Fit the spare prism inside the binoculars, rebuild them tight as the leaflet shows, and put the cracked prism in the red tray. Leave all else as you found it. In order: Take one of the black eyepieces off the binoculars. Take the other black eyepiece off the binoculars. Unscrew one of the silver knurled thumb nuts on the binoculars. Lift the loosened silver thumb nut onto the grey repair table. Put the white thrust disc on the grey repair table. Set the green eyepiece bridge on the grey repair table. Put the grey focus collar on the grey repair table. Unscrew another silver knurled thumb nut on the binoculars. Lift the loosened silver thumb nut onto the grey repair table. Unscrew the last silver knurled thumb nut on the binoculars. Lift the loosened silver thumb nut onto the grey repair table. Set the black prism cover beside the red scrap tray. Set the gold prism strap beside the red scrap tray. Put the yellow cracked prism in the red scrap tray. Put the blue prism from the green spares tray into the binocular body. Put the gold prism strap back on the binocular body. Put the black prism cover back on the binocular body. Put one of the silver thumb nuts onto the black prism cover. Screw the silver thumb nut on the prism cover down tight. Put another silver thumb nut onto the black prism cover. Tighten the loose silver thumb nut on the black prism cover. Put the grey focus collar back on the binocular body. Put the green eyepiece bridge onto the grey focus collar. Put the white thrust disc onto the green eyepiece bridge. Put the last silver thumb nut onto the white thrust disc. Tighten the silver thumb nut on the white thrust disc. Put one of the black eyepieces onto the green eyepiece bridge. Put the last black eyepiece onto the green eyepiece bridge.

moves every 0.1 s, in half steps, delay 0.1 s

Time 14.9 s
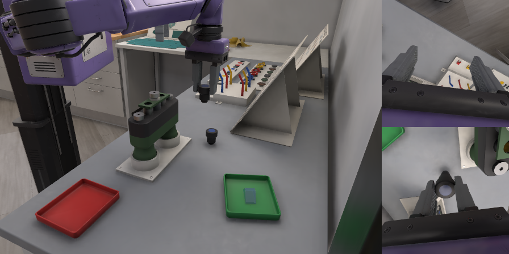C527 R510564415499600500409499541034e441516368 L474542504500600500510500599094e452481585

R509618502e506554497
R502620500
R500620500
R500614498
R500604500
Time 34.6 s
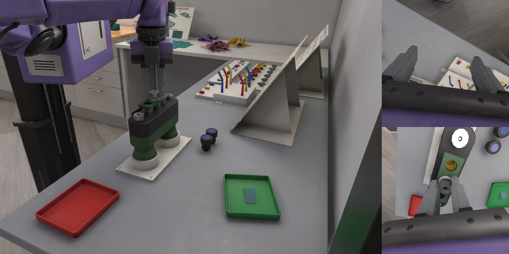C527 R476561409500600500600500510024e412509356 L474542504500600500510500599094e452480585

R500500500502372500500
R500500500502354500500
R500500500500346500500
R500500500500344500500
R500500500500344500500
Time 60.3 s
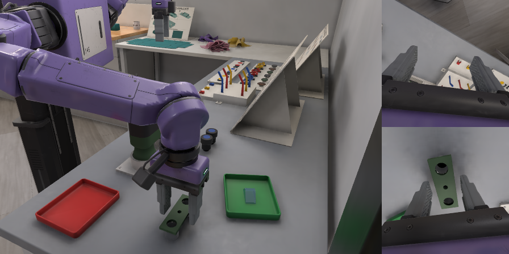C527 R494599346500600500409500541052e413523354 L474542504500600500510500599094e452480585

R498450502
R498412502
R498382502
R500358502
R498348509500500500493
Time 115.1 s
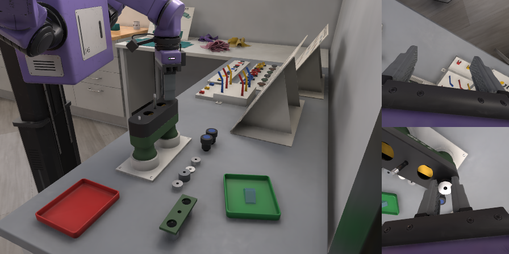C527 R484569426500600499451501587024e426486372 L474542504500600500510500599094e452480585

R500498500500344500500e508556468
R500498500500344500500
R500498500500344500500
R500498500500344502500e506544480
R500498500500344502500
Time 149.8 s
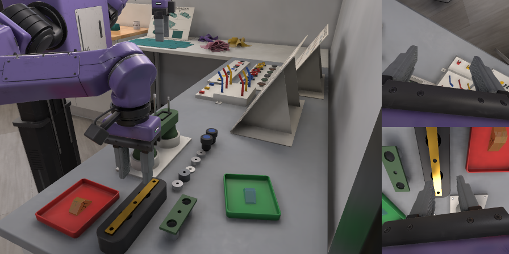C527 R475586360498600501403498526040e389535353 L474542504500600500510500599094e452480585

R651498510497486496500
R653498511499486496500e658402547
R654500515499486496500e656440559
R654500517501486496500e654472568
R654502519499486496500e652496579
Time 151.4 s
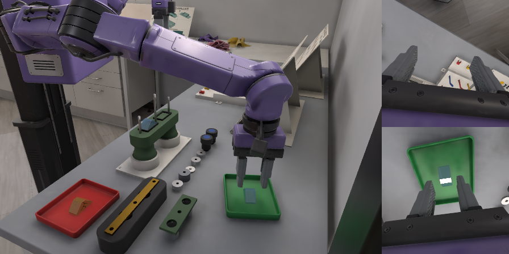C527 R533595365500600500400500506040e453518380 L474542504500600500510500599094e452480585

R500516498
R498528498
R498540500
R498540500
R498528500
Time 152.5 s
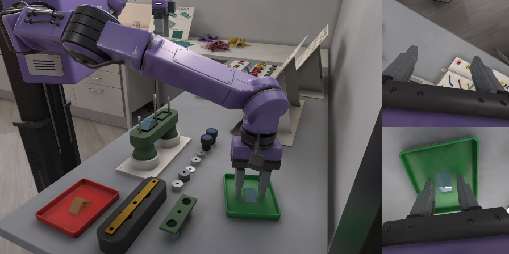C527 R532602365500600500400500506040e454521380 L474542504500600500510500599094e452480585

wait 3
R500500500500500500494
hold
hold
R500478500
R500452500
R500414500
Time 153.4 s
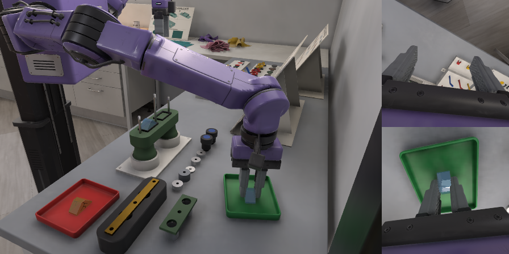C527 R533601365500600500400500505021e454521380 L474542504500600500510500599094e452480585

R500386500
R498364500
R498354502500502502500e484444499
R491352508500506502500
R483354518500510502500
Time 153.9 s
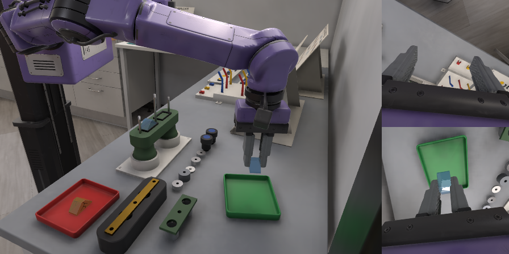C527 R533578365501600500400501506021e451511379 L474542504500600500510500599094e452480585

R463368538500512502500
R442384558500514502500
R419416579500514502500
R406444594500516502500e410446456
R397472601500516502500
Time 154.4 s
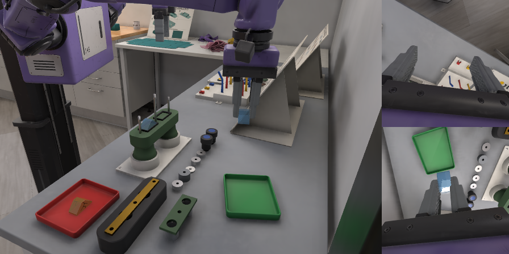C527 R522555376501600500401501515021e438496373 L474542504500600500510500599094e452480585

R394488606500516502500
R391496609502514502500
R391500611502514502500
R389500611502516502500e439486479
R389500611500516502500
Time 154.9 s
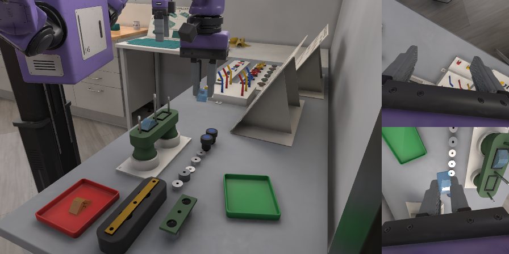C527 R502553396501600500403501525021e423491367 L474542504500600500510500599094e452480585

R391500611500516502500
R394506606500516502500
R408528591502514502500
R425554574502514502500e489502496
R452582548502514502500e509516492
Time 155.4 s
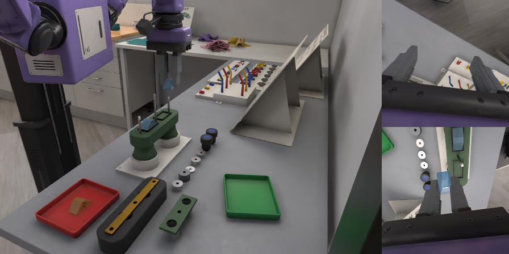C527 R485555413501600499406501534021e416488366 L474542504500600500510500599094e452480585

R474598525502512502500e521524492
R490594510500510502500e525524493
R494578503500508500500
R498550502
hold
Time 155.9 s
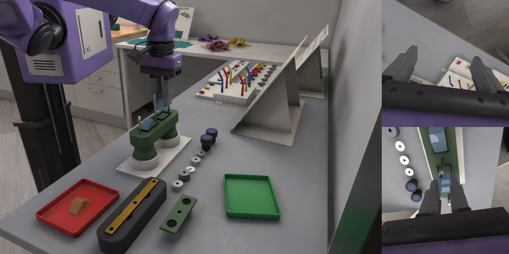C527 R480572417500600500409500541021e420492365 L474542504500600500510500599094e452480585

hold
hold
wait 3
R500502498
R500506498
R500510498
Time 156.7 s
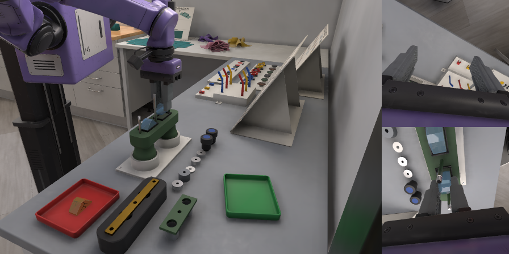C527 R480574417500600500409500541021e420492365 L474542504500600500510500599094e452480585

R500512500
R498512500
R498514500
R500514500
R500512500
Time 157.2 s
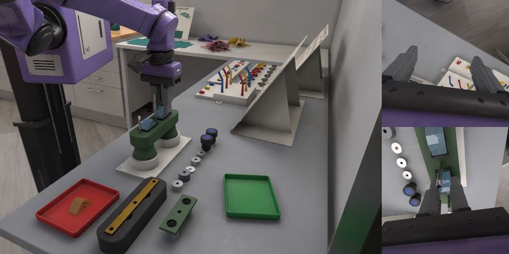C527 R480576417500600500409500541021e421493365 L474542504500600500510500599094e452480585

hold
hold
hold
R500502500500500500517
hold
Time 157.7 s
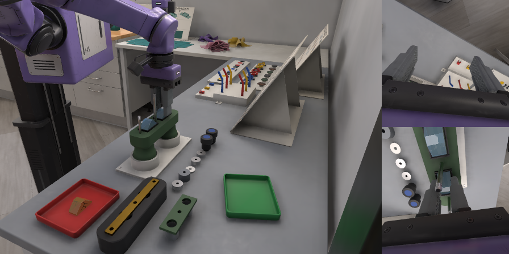C527 R480577417500600500409500541021e421493365 L474542504500600500510500599094e452480585

hold
hold
R500496500
R500476500
R500450500
R500414500
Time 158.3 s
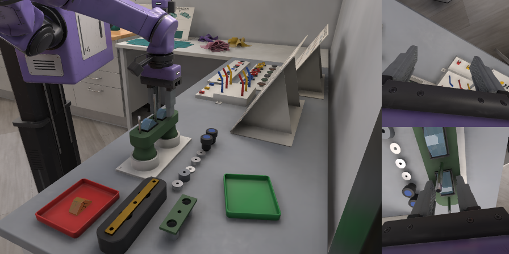C527 R480577417500600500409500541038e421493365 L474542504500600500510500599094e452480585

R499388496500500500494e464472503
R495382473e452488493
R491396443500500502500e445526470
R488430405e439576449
R484462375e439616438
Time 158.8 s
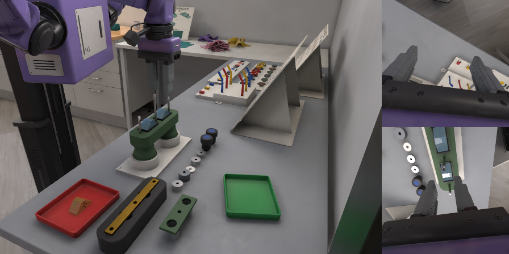C527 R480558414501600500409501541032e414490364 L474542504500600500510500599094e452480585

R484486354e440634442
R482496345e440632455
R480502343e443616470
R480502343
R478506343
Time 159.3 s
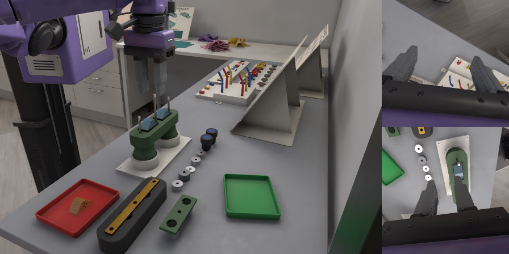C527 R477553389500600501409500541032e402513354 L474542504500600500510500599094e452480585

R480512345
R480532353
R482552365e467556500
R485576391e472550503
R488596419e470542504
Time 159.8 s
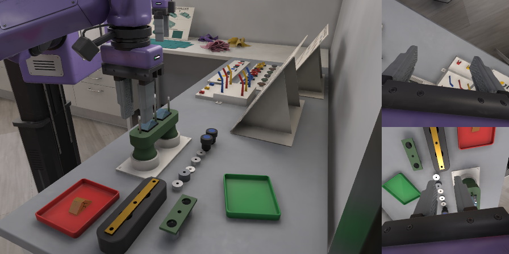C527 R474558359500600501409500541032e393529353 L474542504500600500510500599094e452480585

R492612447498500500500e473540505
R494620469e479540506
R497624484
R497622494
R498606498
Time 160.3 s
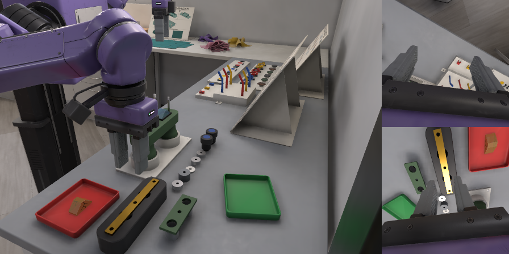C527 R473576350500600501409499541032e390535353 L474542504500600500510500599094e452480585

R498584500
R500554500
R500530500
hold
hold
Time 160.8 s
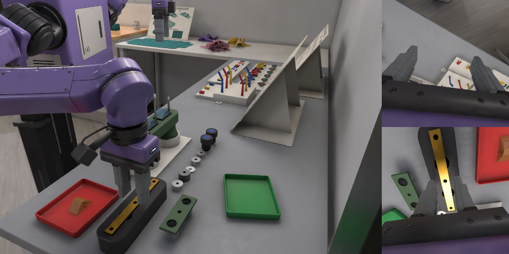C527 R472591350500600500409500541032e389538354 L474542504500600500510500599094e452480585

hold
hold
R500508500e500512500 Le496508501
R500516500500498500500
R500522500
R500520500
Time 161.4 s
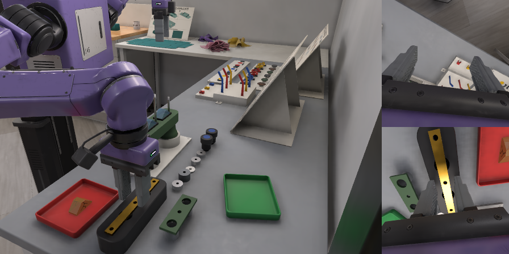C527 R472593350500600500409500541032e389539354 L474542504500600500510500599094e452481585

hold
hold
hold
R500502500
R500502500500500500479
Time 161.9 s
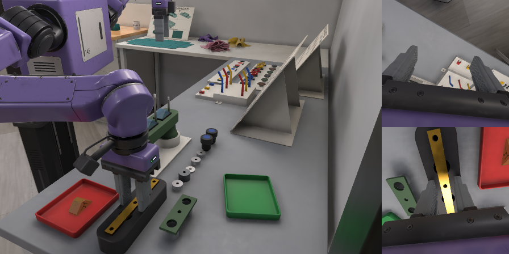C527 R472595350500600500408500540032e389539354 L474542504500600500510500599094e452481585

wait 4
R500500500500500500494
hold
hold
R500478500
R500452500
R500416500
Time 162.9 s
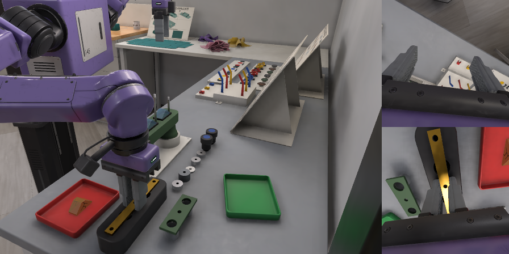C527 R472594350500600500408500540016e389539354 L474542504500600500510500599094e452481585

R500386500
R500366502
R500356508
R503356524
R502362544
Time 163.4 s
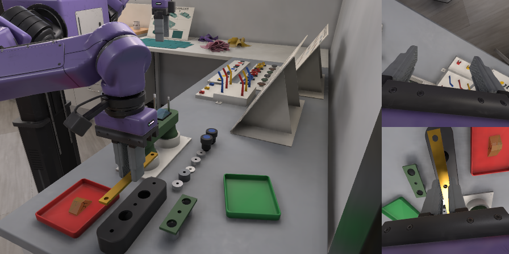C527 R472573350500600500408500540016e390534353 L474542504500600500510500599094e452481585

R506382574
R508408602
R510440626
R509466641
R510484649
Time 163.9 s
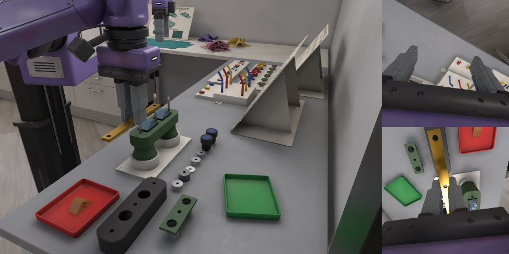C527 R473554363500600500408500540016e395527352 L474542504500600500510500599094e452481585

R509494651502502500500
R509498653
R509500651
R510508645
R509516631
